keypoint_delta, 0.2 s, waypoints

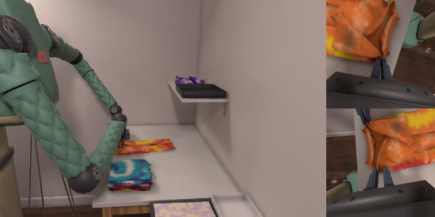R -256 633 1341, -7 93 35, 97 -2 26, 14. L -310 663 1497, 7 93 -37, -98 -1 -20, 5. Base. Camera 1472, 1 27 96, 100 -2 0

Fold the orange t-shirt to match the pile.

R487505497500498505501499502 L500500500496501499505501501 B500499500
